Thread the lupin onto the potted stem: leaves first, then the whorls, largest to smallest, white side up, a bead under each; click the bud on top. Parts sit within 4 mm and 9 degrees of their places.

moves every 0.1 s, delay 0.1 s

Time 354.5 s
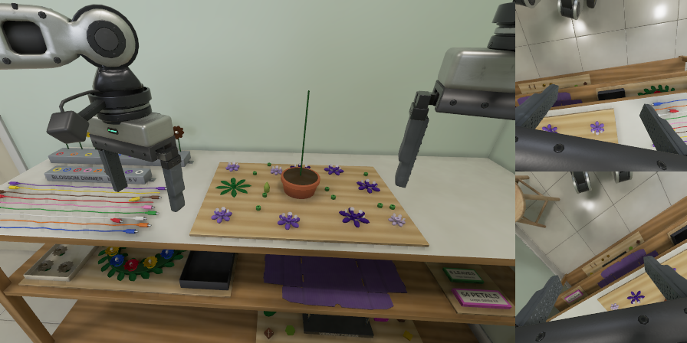C530 R554537303500600500410500543110e599495248 L459557332500600500410500543110e398503293 E525529

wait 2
L501500502501500499500
L502500504502500498500
L503500507504501496500e498500497
L505499510506501495500e497500496
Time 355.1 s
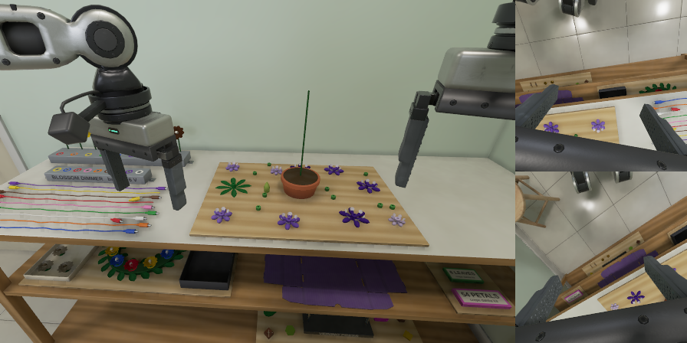C530 R554537303500600500410500543110e599495248 L459557333502600502410501543110e398503293 E525529

L506499512507501494500e496501495
L507498515509502493500e495503495
L508496518511503491500e494503493
L510494520512503490500e494503493
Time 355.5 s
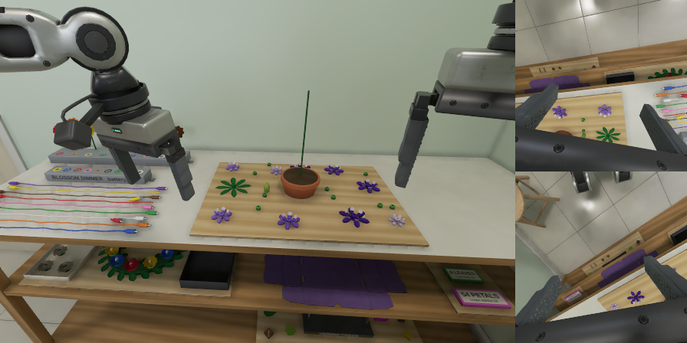C530 R554537303500600500410500543110e599495248 L462557339512598514411504545110e396504291 E525529

L511492521514504489500e493506493
L512490523516504489500e492506492
L512486524517505488500e492506492
L513482525519506487500e492508492
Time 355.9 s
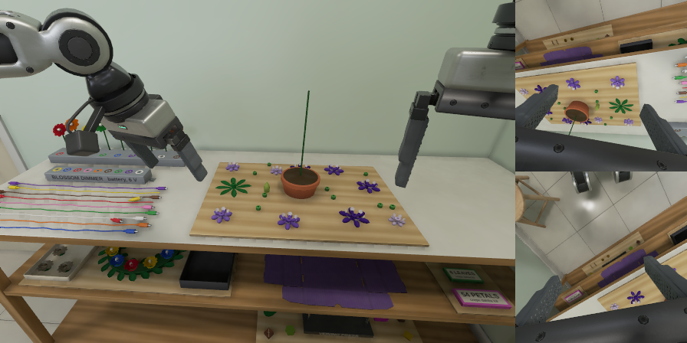C530 R554537303500600500410500543110e599495248 L467553348529590533415508552110e393505288 E525529

L514477525521507487500e491509491
L514473523523507487500e491510491
L515469521524508486500e491511492
L515464517526509486500e492511492
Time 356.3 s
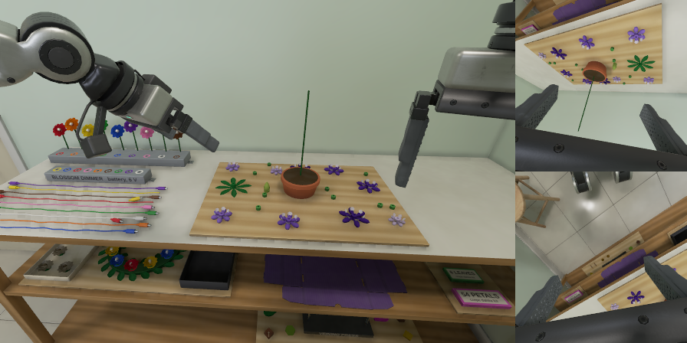C530 R554537303500600500410500543110e599495248 L473542359549568555423506563110e390509284 E525529

L514460513528510486500e492513492
L514456507529510486500e492514493
L513452502531511487500e493515495
L508451499534510489500e493519497
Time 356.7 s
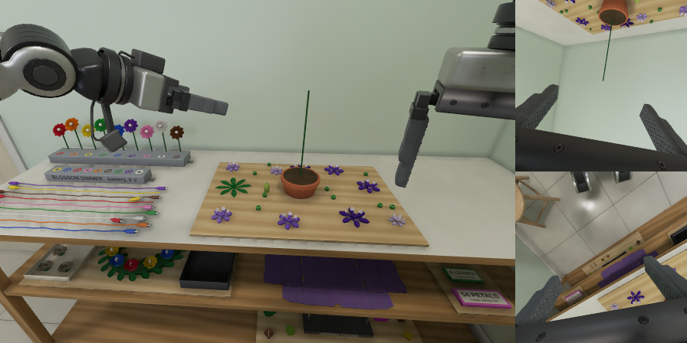C530 R554537303500600500410500543110e599495248 L480522363571524566434488575110e386516281 E525529

L502454498536508492500e494521499
L498462498536506497500e495523502
L497470499535504501500e498523506
L499476498535502504500
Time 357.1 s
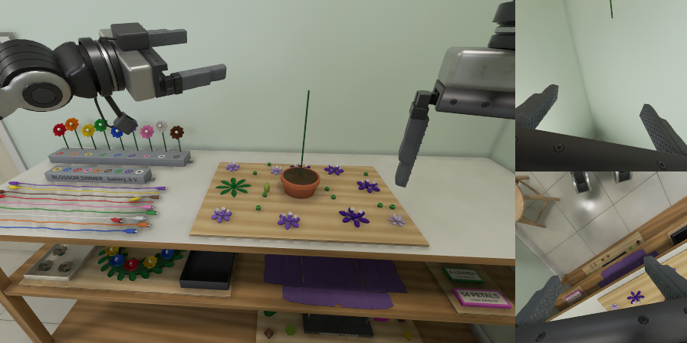C530 R554537303500600500410500543110e599495248 L480505362578485561440453565110e384525281 E525529

L504481495535502506500
L509484491535503507500e503518515
L514489486535504509500e505515516
L520492482535504510500e508512517
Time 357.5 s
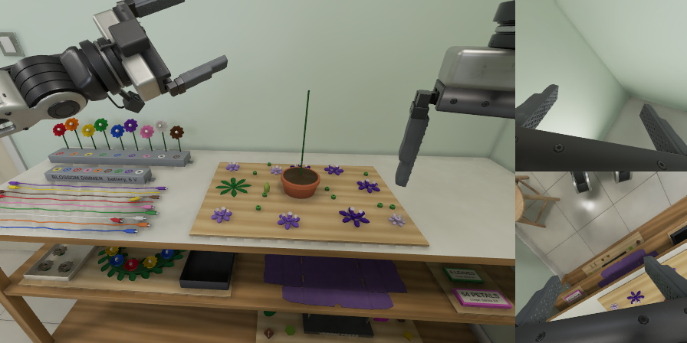C530 R554537303500600500410500543110e599495248 L483498358583466543450420533110e385533287 E525529

L524498479535505511500e509509518
L526502477535506511500e510508518
Re500498500 L528507475535506512500e511503518
Re499499500 L529512474535507514500e511498517
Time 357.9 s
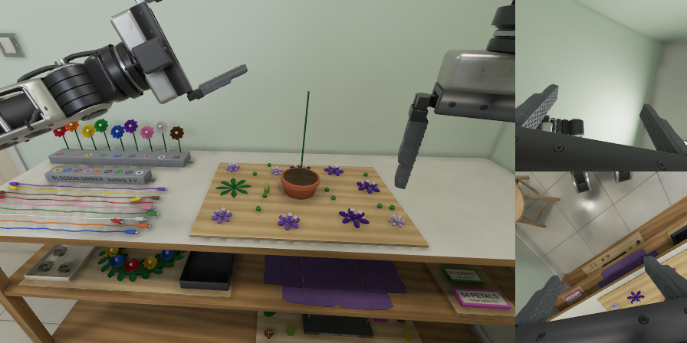C530 R554537303500600500410500543110e599495248 L494499349592464518465407492110e389537295 E525529

Re498500500 L530516472537508516500e512495518
L529522473537508517500e513493517
Re499499500 L524525478534508516500e512490515
L520527482532508516500e512488513
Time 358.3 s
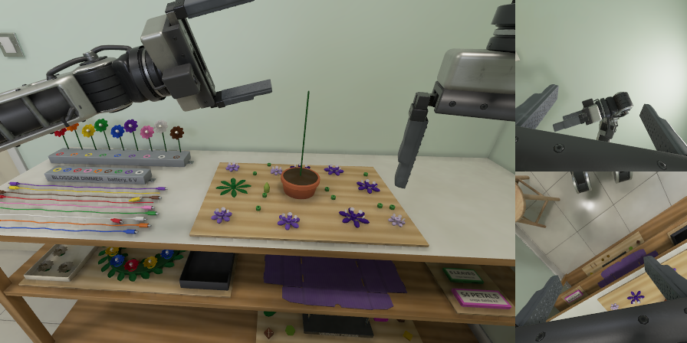C530 R554537303500600500410500543110e599495248 L505506339598481495481415451110e393535300 E525529

L516529485530508516500e511487511
L512531489529508517500e510485509
L508530494527507517500e510484508
L504529498525506516500e509484506
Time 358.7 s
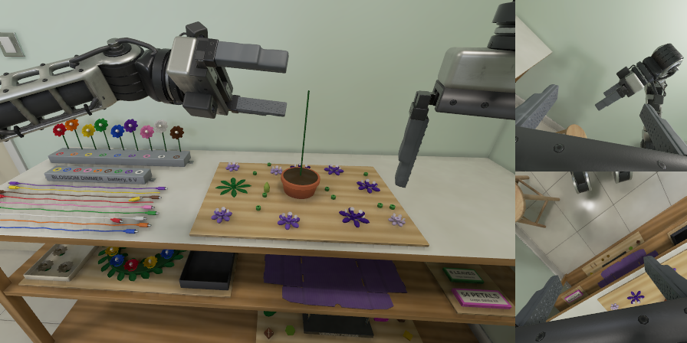C530 R554537303500600500410500543110e599494248 L511518333598511481491441419110e398529305 E525529

L500528501524506516500e508483504
L497525504522506516500e507485503
L495522507519505515500e506486502
L493520508517504514500e505487501
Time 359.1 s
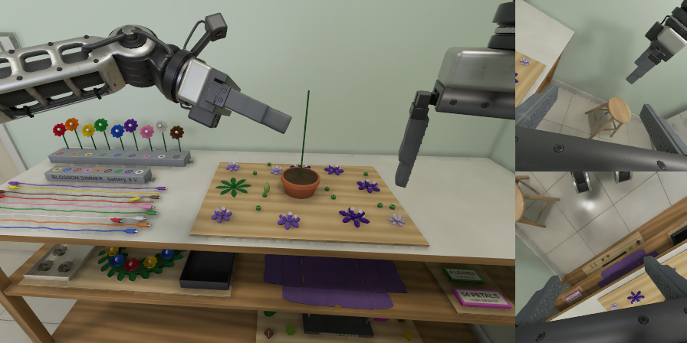C530 R554537303500600500410500543110e599494248 L511530334590540482494471405110e401522307 E525529

L492517509515503513500e504488500
L491514509513503511500e503489499
L492511509511503509500e503490499
L493508507509502508500e502492499
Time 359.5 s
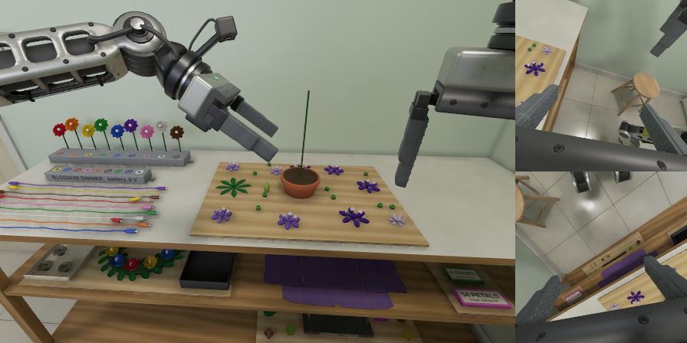C530 R554537303500600500410500543110e599494248 L507537338580559488492491401110e403517307 E525529

L494506506507501507500e501494499
L495505505505501505500e501496499
L497502503503500502500
L499501501501500501500
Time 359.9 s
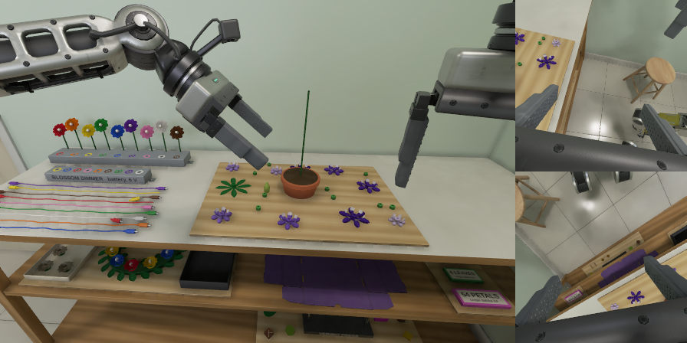C530 R554537303500600500410500543110e599494248 L505539340574567493491500400110e404514307 E525529

L500500500
hold
hold
B503500496
B515500485
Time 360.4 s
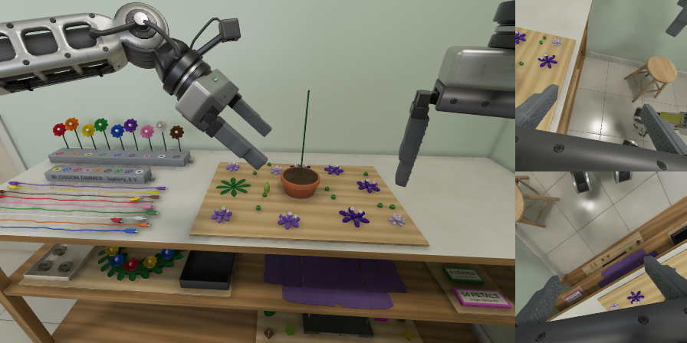C530 R554536303500600500410500543110e599494248 L505539341574567493491500400110e404514307 E525529

B531499468
B544498454
R503502502 L503501502 B550498448
B548498451
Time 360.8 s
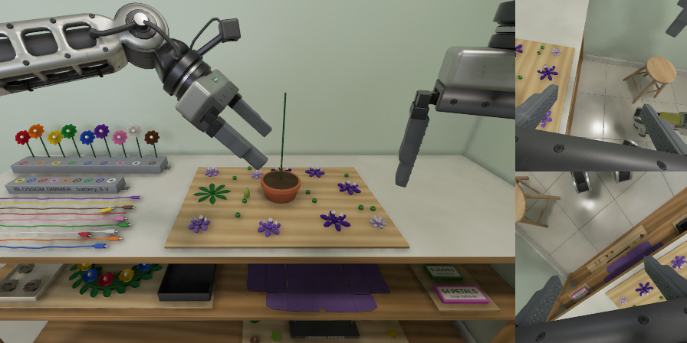C530 R554536303500600500410500543110e599494248 L505539340574567493491500400110e404514307 E525529

B538499461
L499500499 B523499476
B508500494
R498498498 L497499498 B502500509
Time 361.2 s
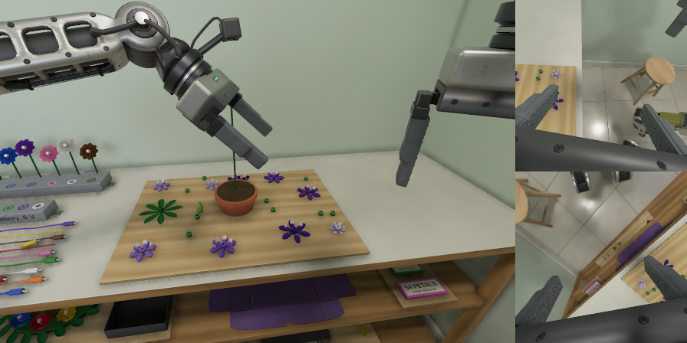C530 R554537303500600500410500543110e599494247 L505539340574567493491499400110e403514306 E525529

B505500521
R499500501 B512500531
B518500540
B523501549
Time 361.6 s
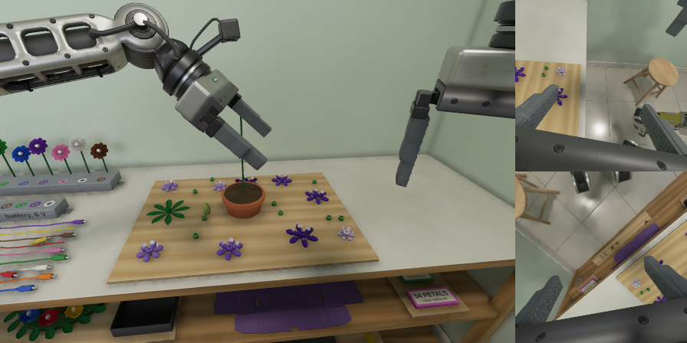C529 R554536303500600500410500543110e599494248 L505539341574567493491500400110e404514307 E525529

R499500501 L499500500 B526502558
B529502565
B531502570
B533502575
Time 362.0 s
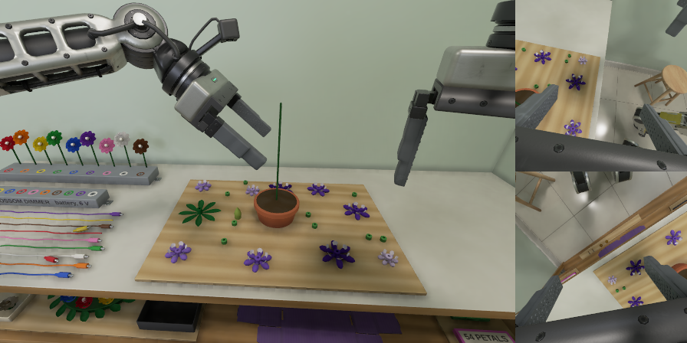C530 R554536304500600500410500543110e599494248 L504539341574567493491500400110e403514307 E525529

L499500500 B534502578
B535502579
B535503579
B534503578
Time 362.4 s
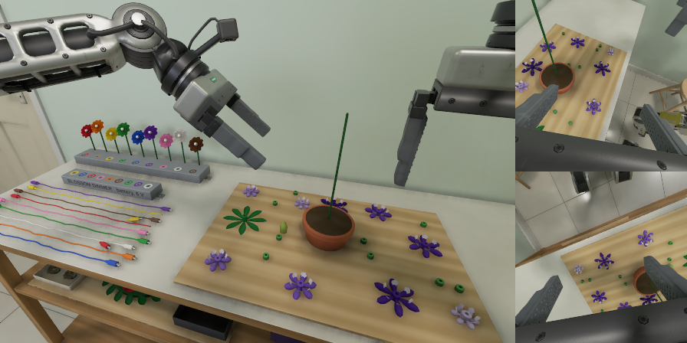C530 R554536304500600500410500543110e599494248 L504539340574567493491500400110e403514306 E525529

R499500500 B532502575
B530502571
B528502565
R500500500 B525502557
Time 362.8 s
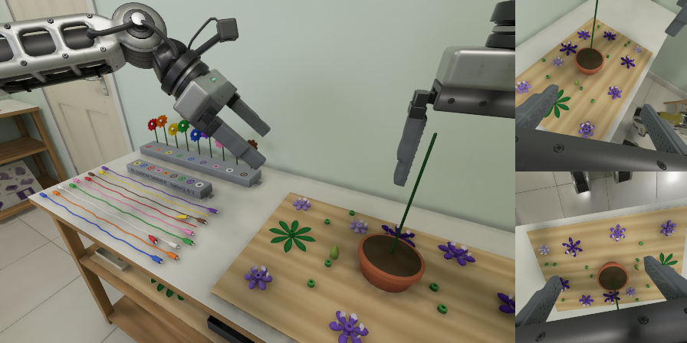C530 R554537304500600500410500543110e598494248 L504539340574567493491500400110e403514307 E525529

L501500500 B522501549
B517500540
B513500530
B508500520
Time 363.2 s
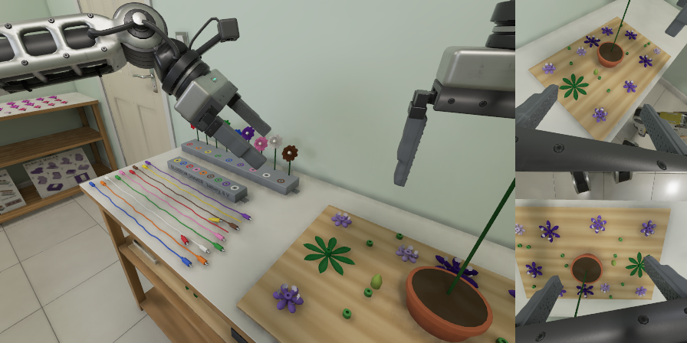C530 R554537304500600500410500543110e598494250 L504539340574567493491500400110e403514306 E525529

R501500499 B504500509
L501500500
hold
hold
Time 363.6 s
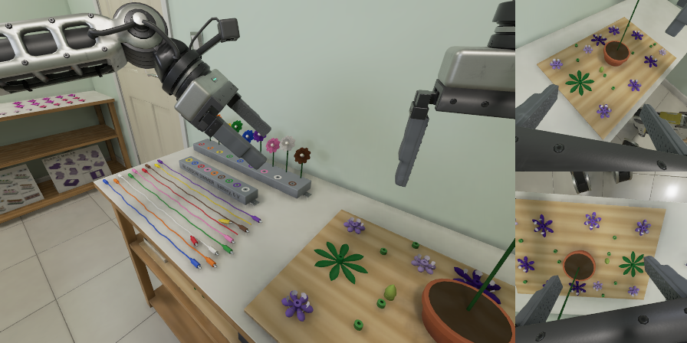C530 R554537303500600500410500543110e599494248 L505539341574567493491500400110e404514307 E525529

L500500500
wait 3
E495502
E473509
E441520
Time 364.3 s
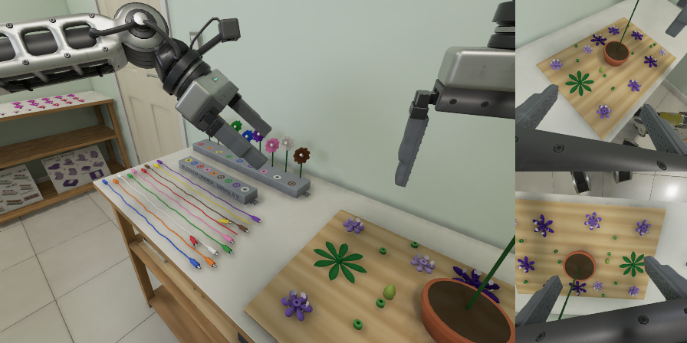C530 R554537304500600500409500542110e599494249 L504539341574567493491500400110e403514306 E525530

E409531
E390538
E391538
E411531
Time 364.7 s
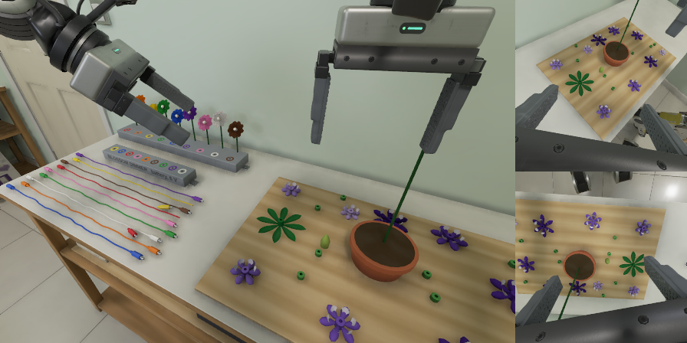C536 R528534317500600500401500512110e588492279 L469537336572567517523500403110e384512273 E507536

E445519
hold
hold
hold
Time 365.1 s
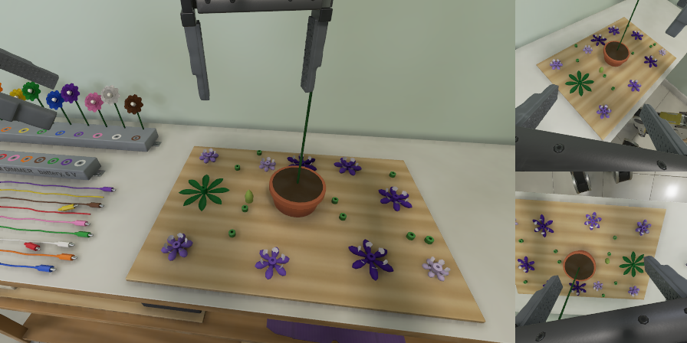C542 R501532322500600500402500482110e569490303 L439535323564567538551500414110e377510236 E489542

hold
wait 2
B500500498
B500500487
B500500471
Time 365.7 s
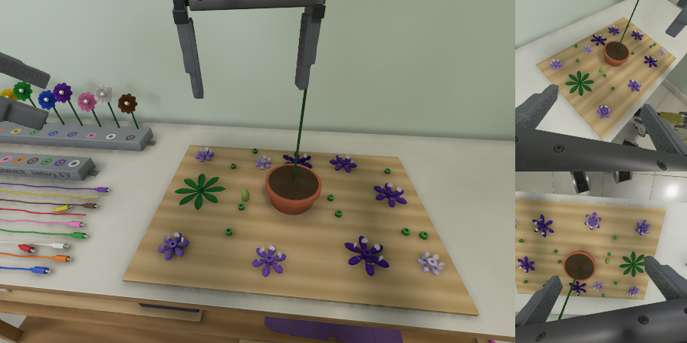C542 R500532322500600500402500481110e569490303 L438535322564567538552500414110e377510236 E489542

L501500501 B500500457
R502500500 B500500453
R501500500 L501500500 B500500461
B500500479
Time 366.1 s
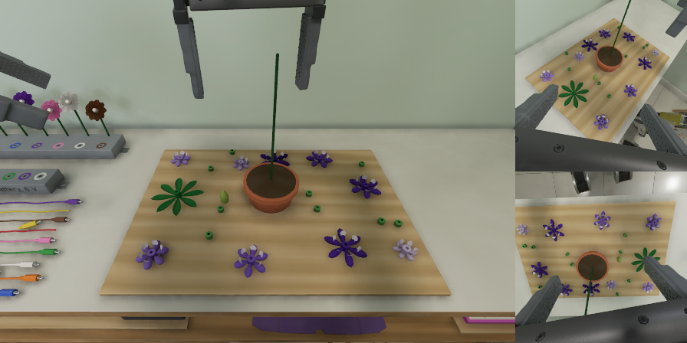C542 R500532322500600500402500481110e569490304 L438535322564567538552500414110e377510235 E489542

hold
R498500500 L498500499
R499500500
hold
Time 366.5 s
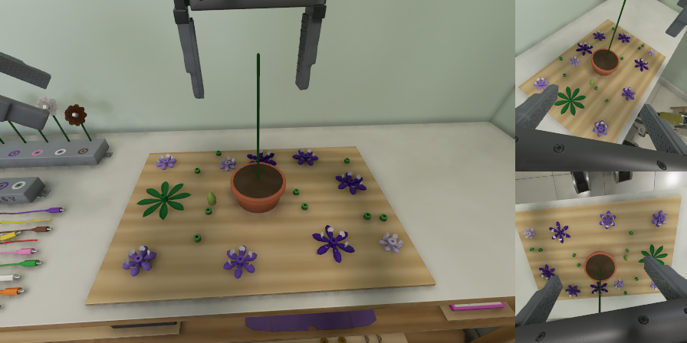C542 R500532322500600500402500481110e569490304 L438535322564567538552500414110e377510235 E489542

hold
R505514503500512500500 L502511506
R511530506499525500460 L504524512500500500467
R517545511496536500460 L506535518500499500500
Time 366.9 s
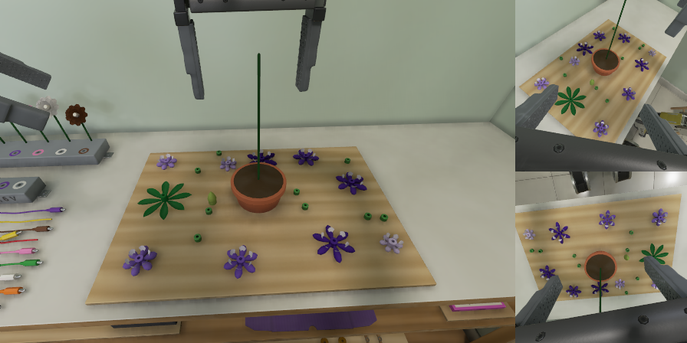C542 R501534322500600500401500487110e570490304 L438536323564567538552500414110e377510236 E489542

R519552513493542501460e521518505 L507541521500499500460
R520554516491545504460e523521505 L507544523500498500460
R519553519489546506462e526525504 L507544523500498500462
R517552522488545510500 L507544522501498500500
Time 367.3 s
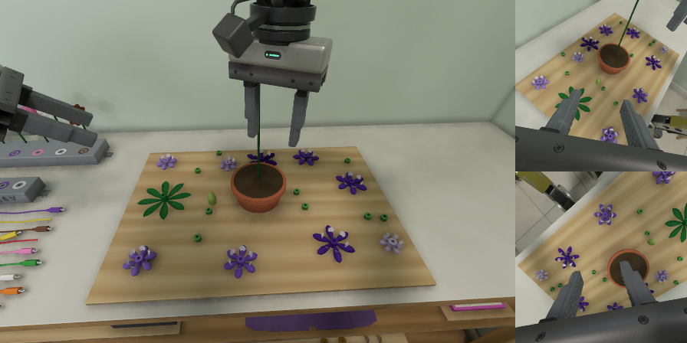C542 R508555328496600492411500545035e578498306 L441553332563567539553499415039e378512244 E489542

R515550526489543513500 L507544522501498500500
R513547529490542517500 L507543522500498500500
R512545531491541520500 L507543522500498500500e511512527
R511543533494540523500 L507544522500497500500e512516527
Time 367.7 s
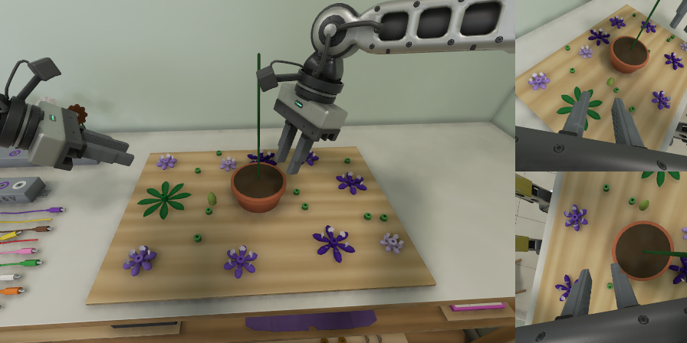C542 R515577339469594486457500590027e591513307 L444572341562567541555500417030e381518255 E489542

R511540532497538525500 L506544522e512522525
R511534528501533524500 L505540518
R511527523503527520500 L504533513501499500500
R511518517503518513500 L503524507
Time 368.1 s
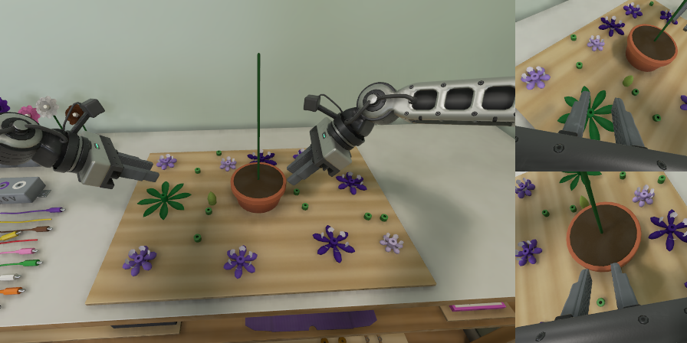C542 R520595352436576508512500599027e604529300 L447591350561567542557499418030e386527266 E489542

R510511511502509506500 L501517503500499500500
R506505506 L500508501
R502502502501500501500
hold
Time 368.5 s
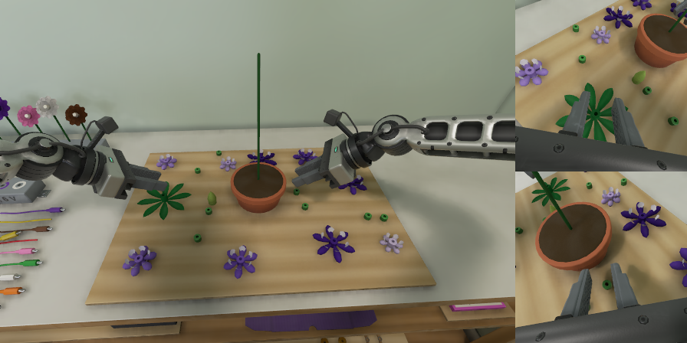C542 R524601357429567521529501596027e608535297 L448599352561567543558500419030e388532269 E489542

hold
L499512500500500501497
L499522500500500501496
L500524500
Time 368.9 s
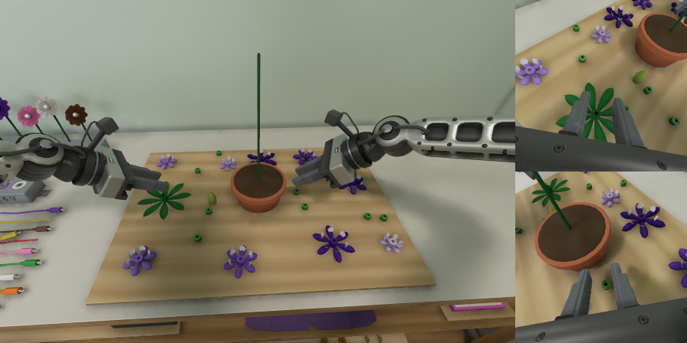C542 R524601357429567522529500596027e608535297 L448601353560567543558500419027e388533269 E489542

L500519500500500500497
L500512500
L500505500500500500497
L500501500
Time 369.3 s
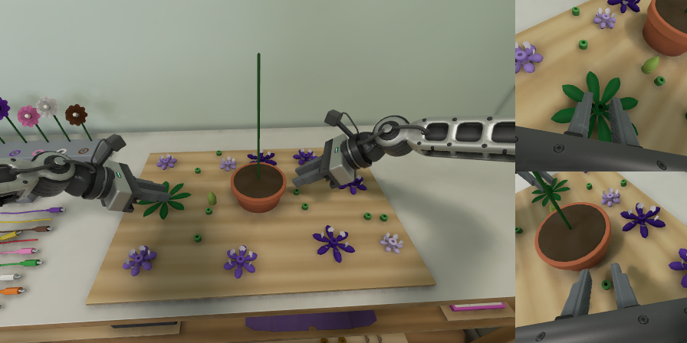C542 R524601357429567522529500596027e608535297 L448609352560567543558500419023e389539270 E489542

L500500500500500500497
hold
L499500500500500500497
hold
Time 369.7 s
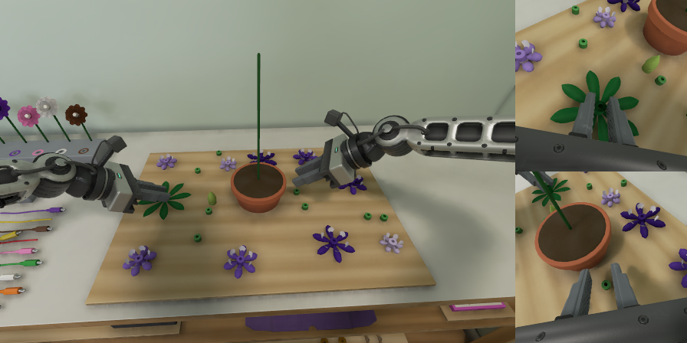C542 R524601357429567522529500596027e608535297 L448609352560567543558500419017e389539270 E489542

L500500500500499500497
L500497500
L499485500
L500471500500500500496
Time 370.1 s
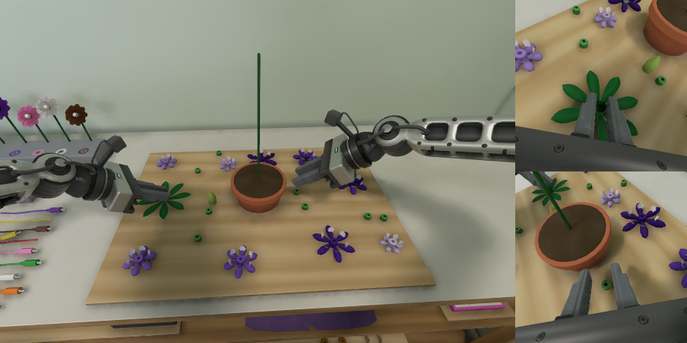C542 R524601357429567521529500596027e608535297 L447609352560567544559500419014e389538270 E489542

L504458501500499500509
L508451501
L513448502e504462500
L518449503
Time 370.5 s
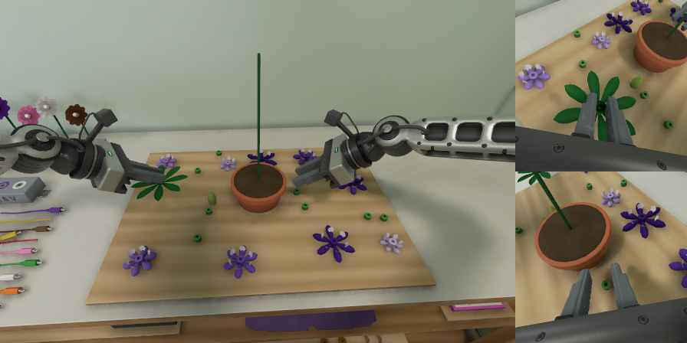C542 R524601357429567521529500596027e608535297 L449592353559567544560500420013e388527268 E489542

L521450504500499500500
L522451504
L523451503
L523451503
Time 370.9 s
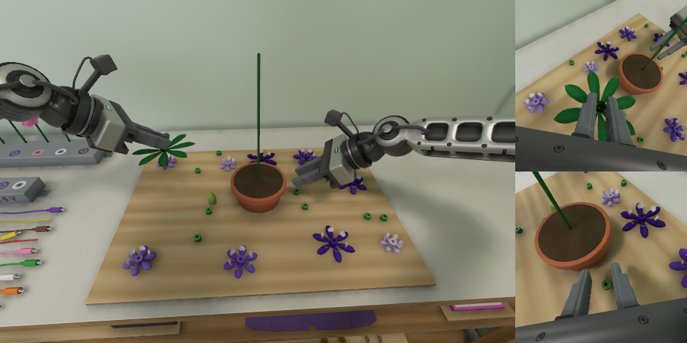C542 R524601357429567521529500596027e608535297 L457570354559567545560500420013e392512269 E489542

L524451503500499499500
L524451504
L524452503500499500500e521471501
L525453503
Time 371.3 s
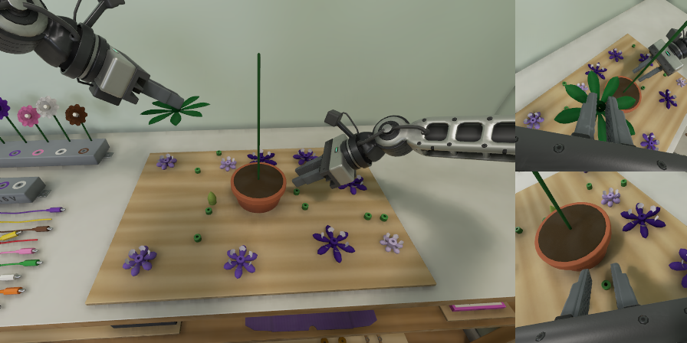C542 R524601357429567521529500596027e608535297 L468549356559567545561500421013e398501270 E489542

L528454503
L531459502
L533470502
L532483502
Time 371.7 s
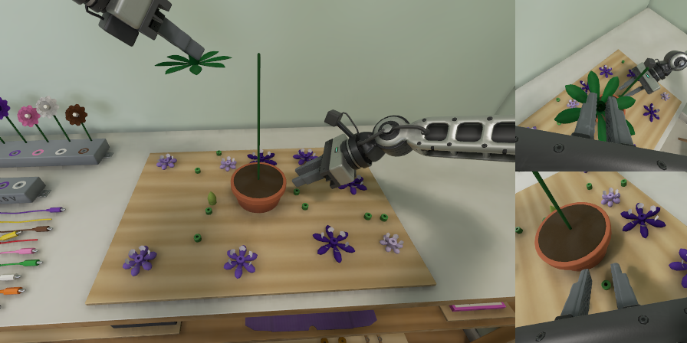C542 R524601357429567521529500596027e608535297 L480530356559567545561500421013e409490271 E489542

L526493501
L518498500
L509500500
hold
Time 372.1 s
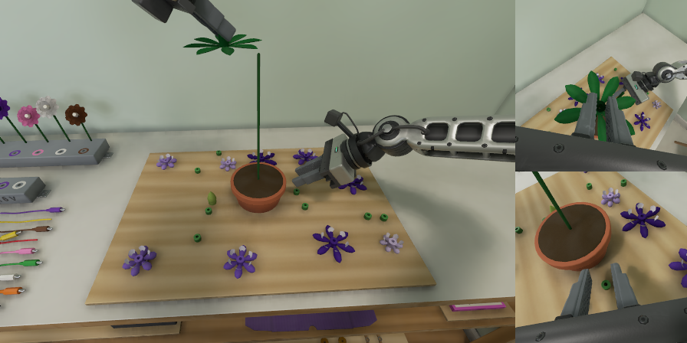C542 R524601357429567522529500596027e608535297 L491525357559567545561500421013e417487274 E489542

hold
L502500500
R500503500 L515500498
R499506500 L529500497
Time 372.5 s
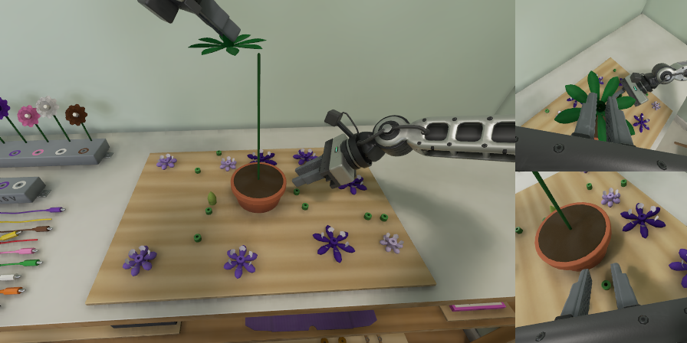C542 R524601357429567521529500596027e608536297 L494525357559567546561500421013e419486274 E489542

R499508500 L529501497
R500507500 L521502498
R500507500 L510504498500499500500
R500508500 L503506499
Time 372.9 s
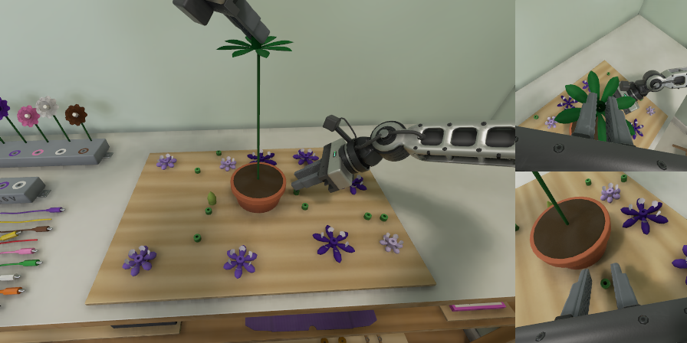C542 R524604357429567521529500596027e608537297 L503526356558567546562500421013e424485275 E489542

R500507500 L500509500
R500506500 L499512500
R500506500 L499517500
R500506500 L500524500e500504503
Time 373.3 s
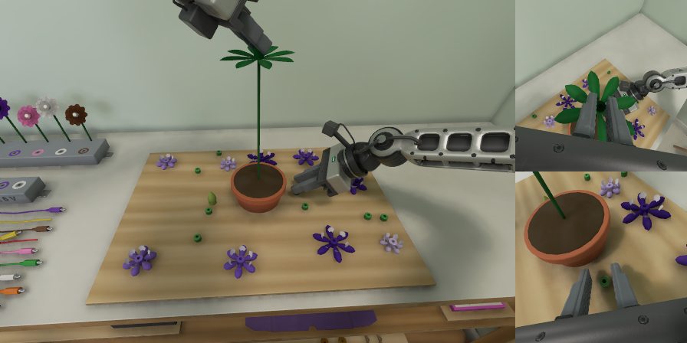C542 R524607357429567521529500596027e607539298 L504530356558567546562500422013e425485276 E489542

R500505500 L500538500e500508507
R500505500 L500550500e501513511
R499505500 L500556500e502516513
R500505500 L500556500e504518514
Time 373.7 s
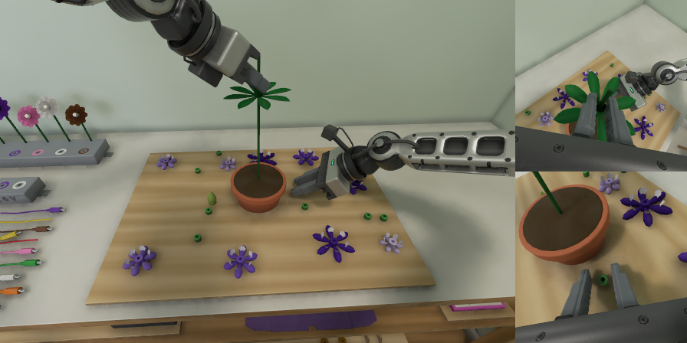C542 R524610357429567521529500596027e607540298 L504551356558567546562500422013e425491280 E489542

R500504500 L500556500e506520515
R500503500 L500556500e507522516
L500556500e508524516
L499555500e509527516
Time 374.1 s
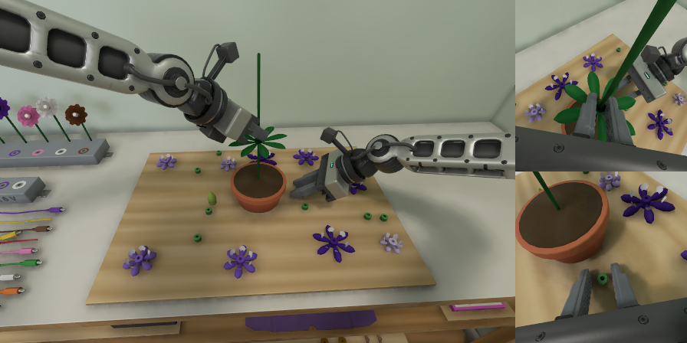C542 R524611357429567521529500596027e606541298 L504572356558567546562500421013e427498286 E489542

R500501500 L499549500
L500541500
L500528500
L500515500
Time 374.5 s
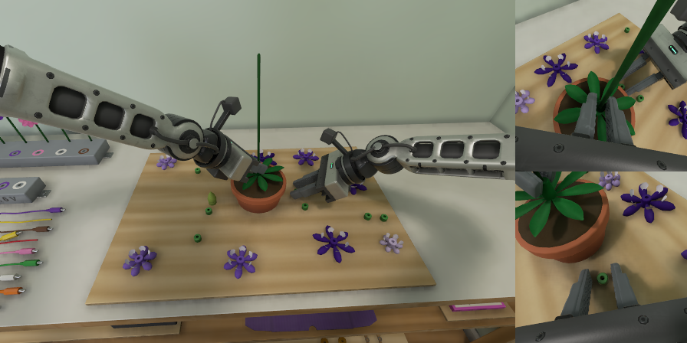C542 R524611357429567521529500596027e606541298 L504592355558567546562500422013e430509292 E489542

R500500500 L500505500
hold
hold
R500500500500500499485 L500499500500500500510
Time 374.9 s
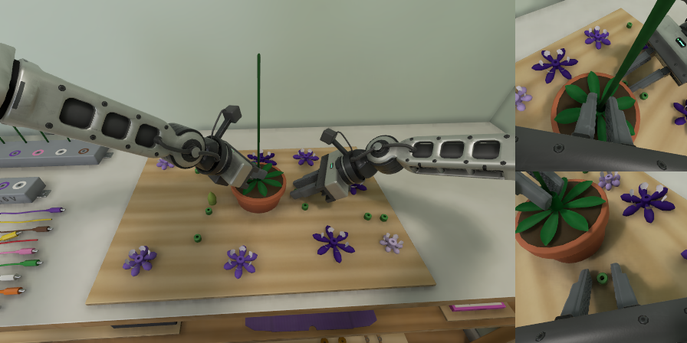C542 R524611357429567521529500596027e606541298 L503595356558567546562500422013e431512292 E489542

hold
hold
hold
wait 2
R501487501500500501500 L490498494
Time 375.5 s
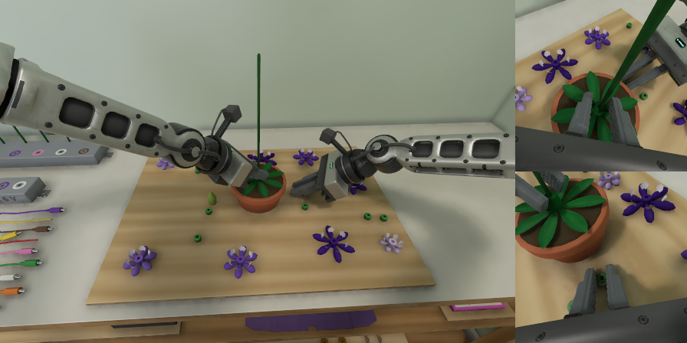C542 R524611357429567521529500596014e606541298 L503595356558567546562500422023e431511292 E489542

R502472501 L479496487
R500458499e507475496 L469494481500502500500
R498451497 L465495476500503500503
R496447497 L464499473500503500500
